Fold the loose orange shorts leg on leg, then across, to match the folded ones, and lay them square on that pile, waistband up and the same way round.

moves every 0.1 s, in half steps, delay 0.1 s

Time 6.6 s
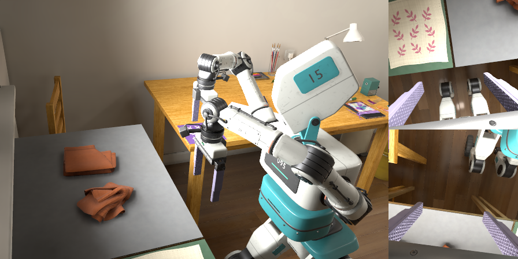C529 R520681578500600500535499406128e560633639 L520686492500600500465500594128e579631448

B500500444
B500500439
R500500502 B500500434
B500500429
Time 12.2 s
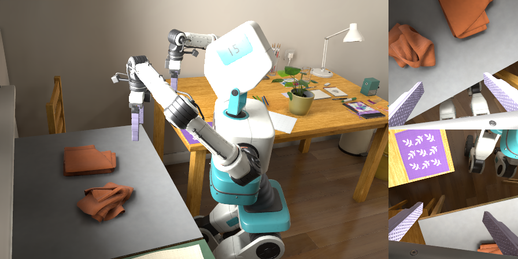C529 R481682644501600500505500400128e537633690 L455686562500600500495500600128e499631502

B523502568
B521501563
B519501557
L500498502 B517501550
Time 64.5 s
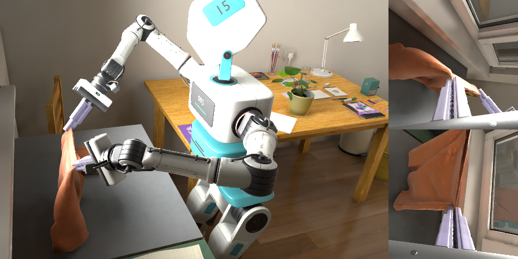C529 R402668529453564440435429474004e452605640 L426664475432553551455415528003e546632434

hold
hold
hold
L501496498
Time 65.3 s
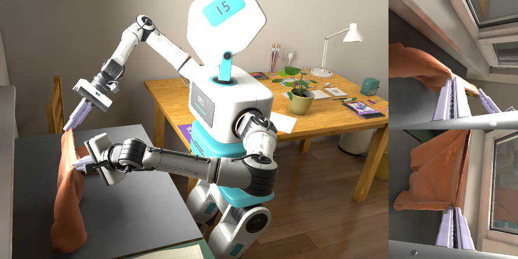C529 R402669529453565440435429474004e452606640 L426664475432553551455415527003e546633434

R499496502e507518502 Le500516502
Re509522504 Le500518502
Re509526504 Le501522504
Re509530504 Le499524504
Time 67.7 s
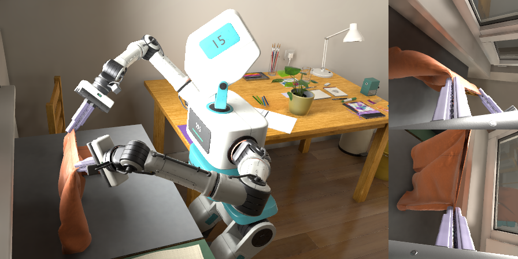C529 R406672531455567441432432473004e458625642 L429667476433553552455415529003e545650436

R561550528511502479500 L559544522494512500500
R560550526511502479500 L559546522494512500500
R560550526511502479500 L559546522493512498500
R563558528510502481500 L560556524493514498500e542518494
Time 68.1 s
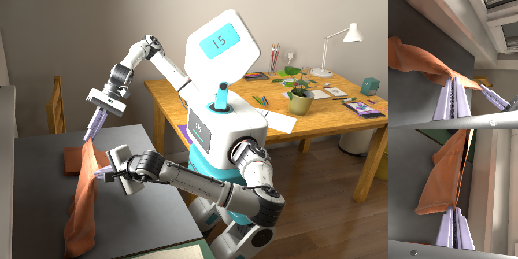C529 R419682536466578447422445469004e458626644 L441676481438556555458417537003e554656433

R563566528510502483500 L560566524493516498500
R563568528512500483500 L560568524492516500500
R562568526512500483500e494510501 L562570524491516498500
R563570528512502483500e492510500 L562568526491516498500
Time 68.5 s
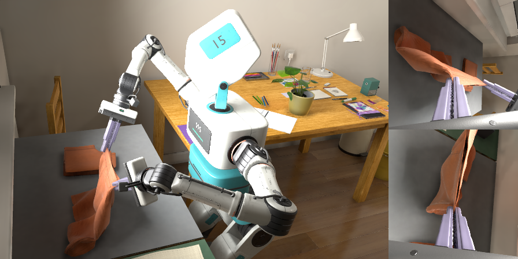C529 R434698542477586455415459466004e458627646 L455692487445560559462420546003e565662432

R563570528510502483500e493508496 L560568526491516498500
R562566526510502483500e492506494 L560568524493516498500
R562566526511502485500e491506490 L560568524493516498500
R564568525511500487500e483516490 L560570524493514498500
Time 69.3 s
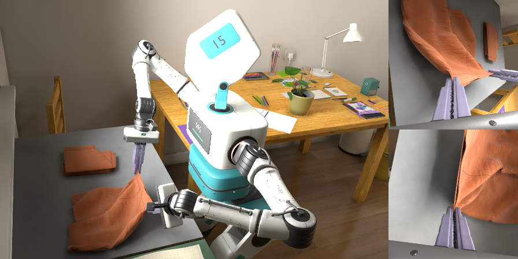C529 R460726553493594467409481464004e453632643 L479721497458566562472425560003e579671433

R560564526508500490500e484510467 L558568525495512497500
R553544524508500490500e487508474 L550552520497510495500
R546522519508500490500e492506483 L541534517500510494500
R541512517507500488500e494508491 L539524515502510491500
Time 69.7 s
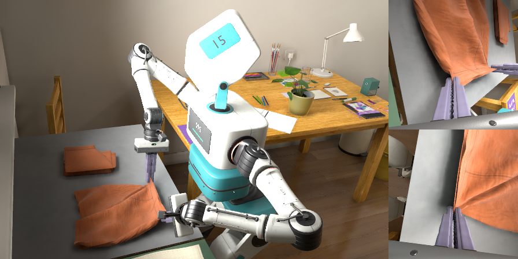C529 R472737558500596473408489463004e450633637 L491733502464568564475427564003e585674435

R537512516508500490500e490512494 L534522514502508491500
R523508511504500493500e495508497 L523514509
Re498502500 L507504502501502498500
hold
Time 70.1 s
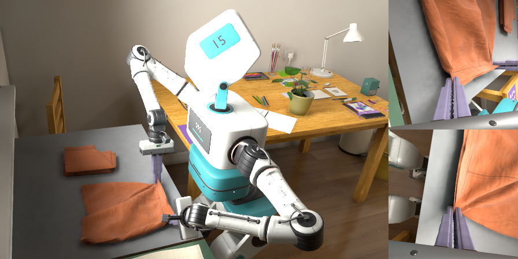C529 R478739561506597476407497463004e449635635 L497737505470569566475427564003e586675435

hold
R500500500
R500500500500500500510 L500500500498500500511
hold
hold
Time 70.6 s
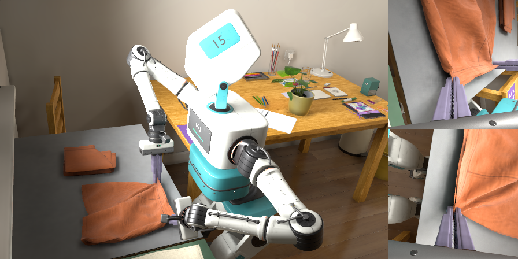C529 R478739561506597476407497463005e449635636 L497737505471569566474428564003e585674435

hold
hold
hold
R500500500500500500514 L500500500500500500514
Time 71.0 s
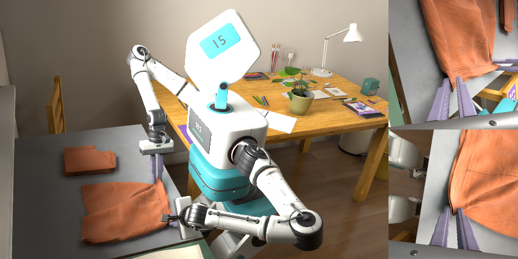C529 R478739561506597476407497463014e449635636 L497737505471569566475428564014e586674435

hold
R500496500 L501498498
R498472507 L508484484
R493448514 L513468468
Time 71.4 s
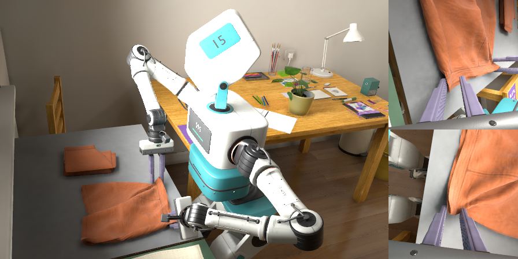C529 R478737561506597476407497463028e450634638 L497736503471569566474428564028e587675436

R492438518 L518460463
R493440520502500500508e524496554 L514460466500502500513
R484450529502494500500 L499458480491502496500
R475462539504486499516 L484456496481500490526
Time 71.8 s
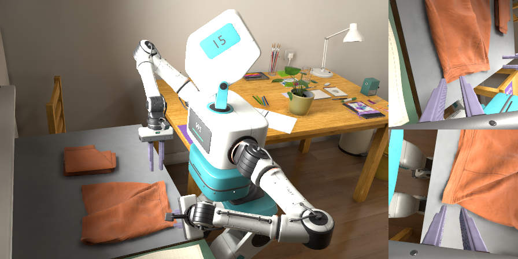C529 R476724566506597477408497461028e455633651 L499727496471571564474430566028e592676438

R470466545504482499500 L476454504475500490500
R470468545504482499516 L476452504475500490518
R472466544504484499500 L476452504477500489500
R472466546504484501508 L476452504477500489513
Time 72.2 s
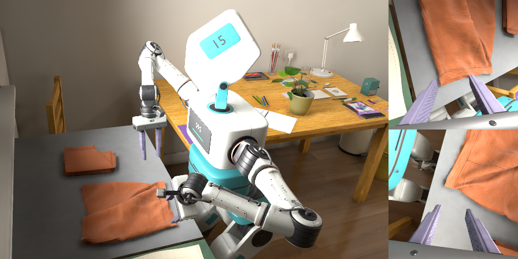C529 R470718575510597479413498451052e459637661 L495718497477582552470443577067e582671434

R470466545504482501500 L476452504475502490500e418440494
R472468544504482499500 L474452504475502490512e416436500
R470474545504480501500 L458454515477500489500e398428513
R470482547505478503500 L441458527477500489512
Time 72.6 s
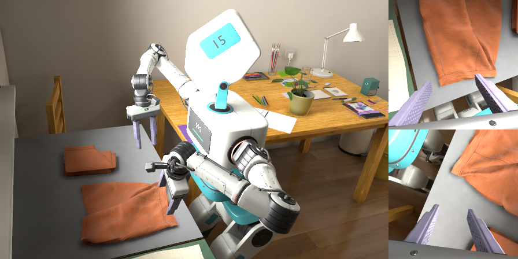C529 R464710586513598484422500438060e464643671 L488706499485593533466464587092e558655433

R470484547505478503500 L432458533477500489500
R470484547505478503500 L430456534477500489512
R470484545503478505500e509522518 L432456533475500490500
R468484545503478505500 L432458533475502490512
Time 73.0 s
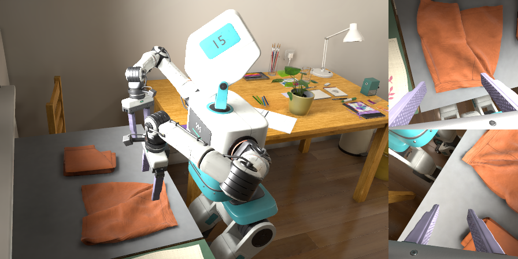C529 R457706596512598488433499426060e467648676 L473696506494599515463483591116e532639445

R468484547505476503500 L432458533475502492500
R471484542505478503500 L437460530477500491500
R483490525503488503500 L462474520486500495500
hold
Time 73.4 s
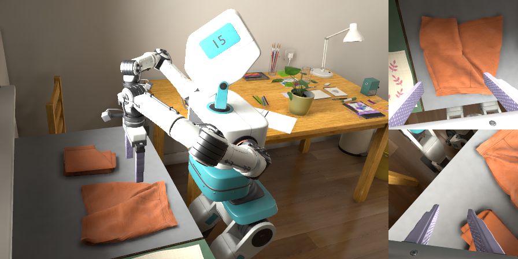C529 R452703604512599492444500417060e469650678 L461689512501600500463500593128e517631460

L500500498
hold
L495504497500500500488
L481520480500502500500e499508496
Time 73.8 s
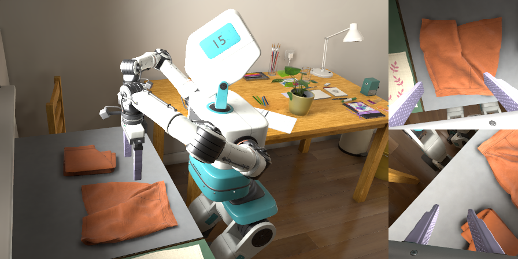C529 R451703604511599492445500417060e469650679 L460688512500600500463500593128e516630462

R500500500 L467540459500502500476
L459550450500502500500
L456550449500504500479
L457550451
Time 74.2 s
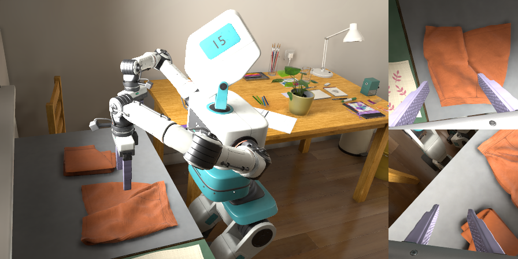C529 R451703604511599492445500417060e469650679 L452698502501600500466500594092e513636459

L459550450500502502488
L459550450499502502500
L459548450499504502487e485524498
L457548451e484524502
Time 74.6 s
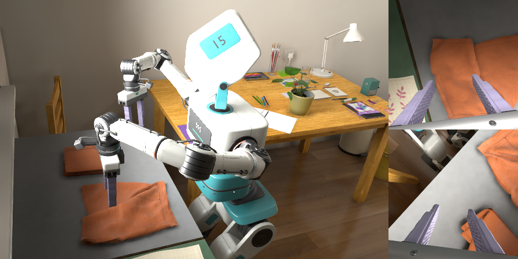C529 R451703604511599492445500417060e469650679 L443709491500600500468500595067e510643458

L457548451500502500489e482530502
L459550452500502500500e480534503
L463548460499504502500e481530505
L468546469499504502500e483528506
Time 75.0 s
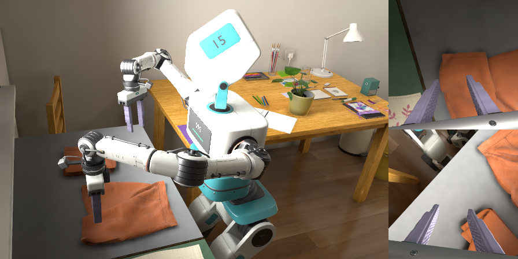C529 R451703604511599492445500417060e469650679 L434720481500600500470500595056e506650459

L473544474e483528506
L474544480500502500500e484524510
L478540485e484526510
L488524493e493516504
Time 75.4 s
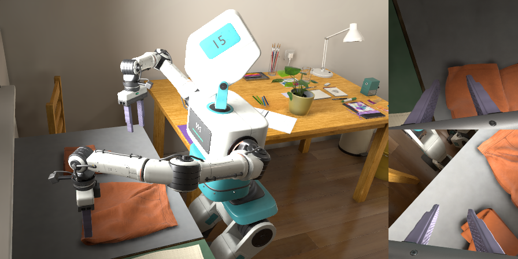C529 R451703604511599492445500417060e469650679 L429729476501600500471500596056e502656461

hold
L500500500
hold
hold
hold
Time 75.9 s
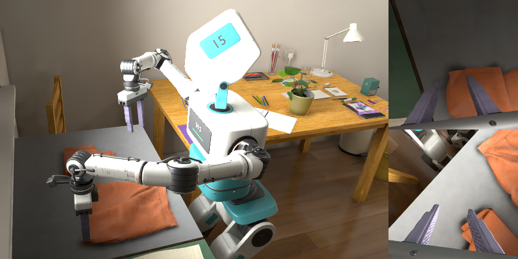C529 R451703604511599492445500417060e469650679 L428730476500600500471500596056e501657461

R499500502
R497500505498502499500
R497498505496504499500
R495498505496506499500
R494498508496508501500e513506511
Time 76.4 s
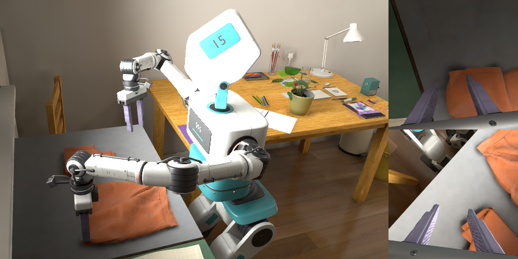C529 R451703605512599490443499418060e470652680 L428730476500600500471500596056e502657461

R494498510494510500500e520506516
R494498510492510500500e521512517
R492500508489510499500e519520520
R492502508487510499500e519524518
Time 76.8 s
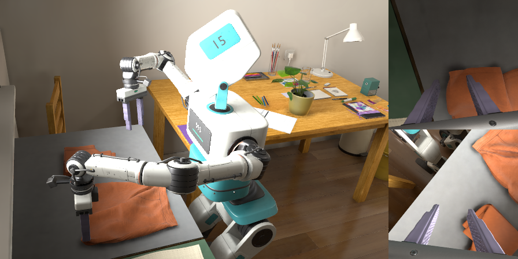C529 R450703607511598484437494422060e474655684 L428730476500600500471500596056e502657461

R491500506487512499500e521524519
R493500504485512498500e521530519
R494502501483510496500e521532517
R493504498483510496500
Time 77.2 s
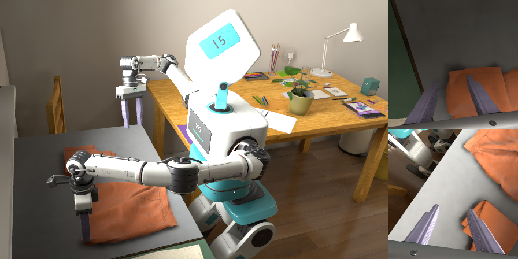C529 R448703608511595472431487429060e479661688 L428730476500600500471500596056e502657461

R494502493481510497500
R495504487478508495500
R495502481478506495500
R496502474476502494500e502550501 Le500500500
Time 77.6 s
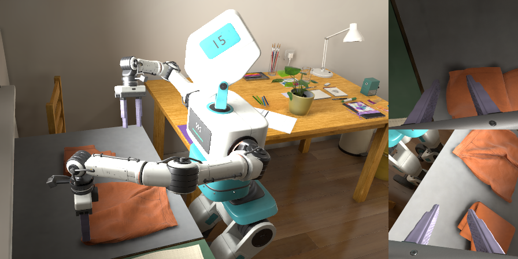C529 R447704606512589457426479436060e481672690 L428730476500600500471500596056e502657461

R498500466474500494500e495560495
R499498453472498495500e487566489
R501496446474494494500e479562483
R506492441474490494500e473558476
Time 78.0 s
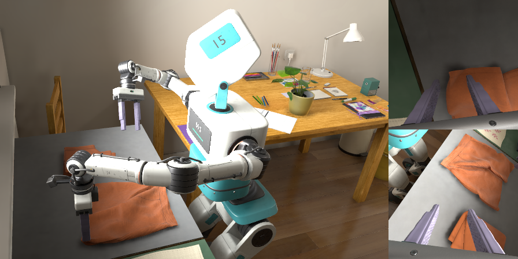C529 R446703599515580442425471441060e480681689 L428730476500600500471500596056e502657461

R508488434474488494500e465554467
R513484427476486496500
R518480421479482497500
R525476420479478499500e448532447
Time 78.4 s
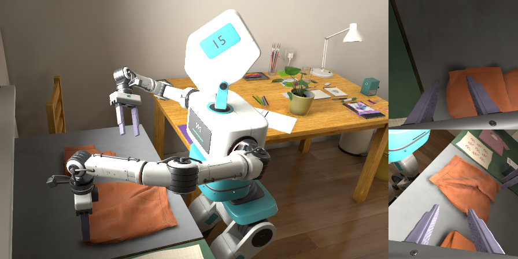C529 R449701583525566430430462439060e470695680 L428730476500600500471500596056e502657461

R531474418482476500500e448520447
R539470416484474502500e444510442
R545470417488472503500e440500433
R551472421491472504500e444490432
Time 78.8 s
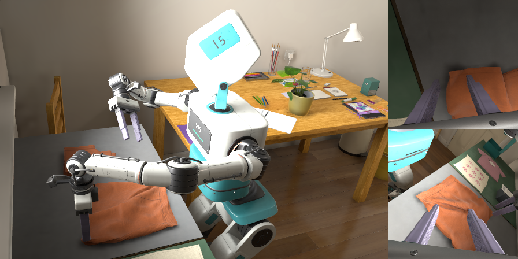C529 R455696567537558428441455433060e460698670 L428730476500600500471500596056e502657461

R556476426494470508500e446478431
R561480431499470511500e448466431 L500500500
R565486437501472512500e452452432
R567494444506472515500e458446430
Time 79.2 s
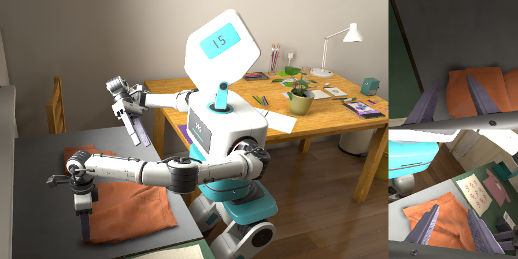C529 R469690548551559438463450422060e445690650 L428730476500600500471500596056e501657461

R564500451508472517500e463440427
R560506458511474518500e471434433
R554516468511478520500e480428437
R549522473514480523500e487424441 Le500500500
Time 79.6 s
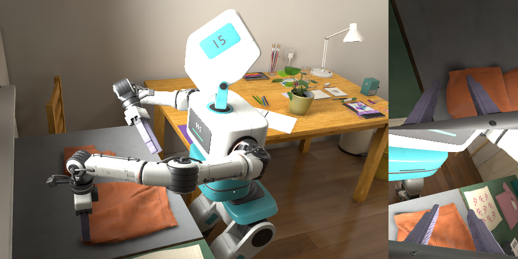C529 R483691538554570453486453413060e439676635 L428730476500600500471500596056e501657461

R541528482516482523500e494422444
R532530486516484525500e501422446
R522534490516488525500e508422451
R513536495516490525500e514422457
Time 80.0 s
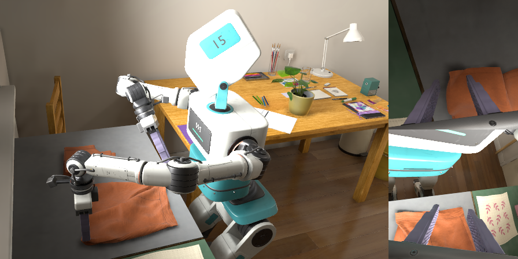C529 R490696535546583468504462408060e438663625 L428730476500600500471500596056e501657461

R502536500516492525500e518428463
R495534503516494525500e522434464
R489532507515496525500e525438467
R485528508514498523500e526442473
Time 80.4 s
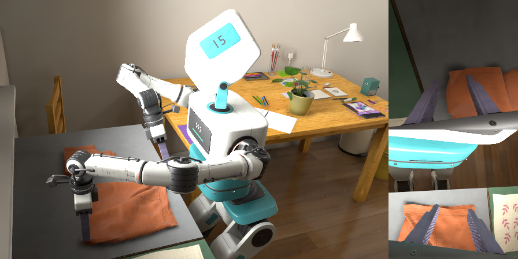C529 R491704534531593482516476404060e442647616 L428730476500600500471500596056e501657461

R480526509514498521500e529446474
R477522508512498522500e527452477
R477518508509500520500e526458481
R477514508508502517500e527462483
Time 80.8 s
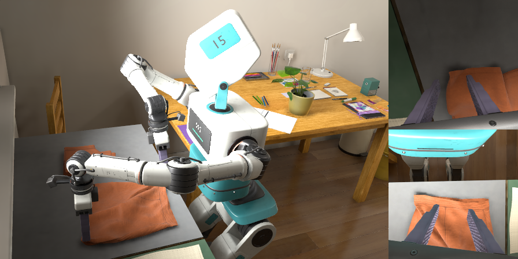C529 R487710536515599492521489403060e448636611 L428730476500600500471500596056e501657461

R477512508508502515500e523470486
R479508507507500513500e518476489
R483506506506500509500e517480492
R489504505504502507500
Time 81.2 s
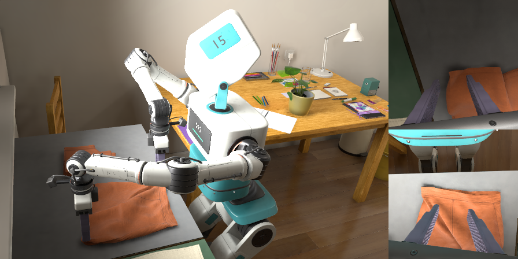C529 R482713538503600499521498402060e453628607 L428730476500600500471500596056e501657461

R493502504
R496502501500500502500
hold
R500500500
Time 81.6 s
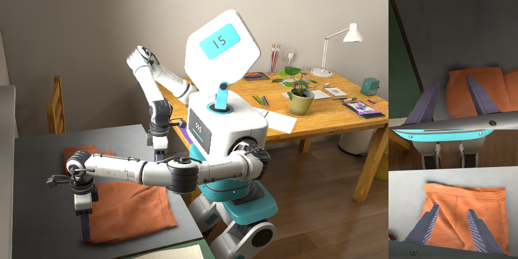C529 R481714539500600500520500402060e454627607 L428730476500600500471500596056e502657461

hold
R500500500500500500496
R508508482500498500500
R521520453500494500493
R529530435500492500500
